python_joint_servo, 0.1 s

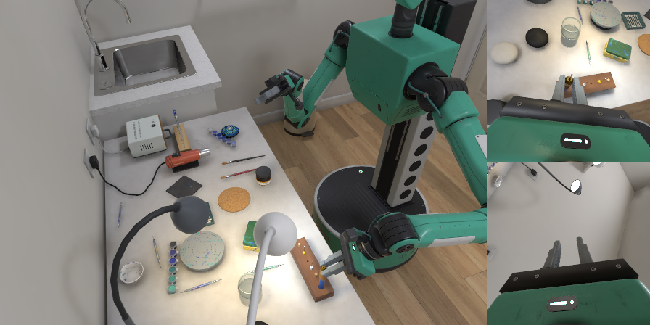R joints 33 3 -32 126 8 -48 57, 588 37 1095, 78 58 21, -56 52 65, 32. L joints 16 65 -1 97 -101 64 -16, 630 537 874, 66 -26 -71, -37 -93 -1, 16. Torso joints 517. Base. Camera 937 931 1697, -21 -71 -67, -93 35 -8
right.servo_j([0.569, 0.056, -0.553, 2.192, 0.137, -0.833, 0.995])
right.gripper.move(0.032)
left.servo_j([0.276, 1.139, -0.021, 1.686, -1.771, 1.111, -0.284])
left.gripper.move(0.016)
torso.move(0.517)
base.move(0.000, 0.000, 0.000)

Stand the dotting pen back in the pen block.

left.servo_j([0.266, 1.132, -0.022, 1.680, -1.772, 1.100, -0.291])
left.gripper.move(0.000)
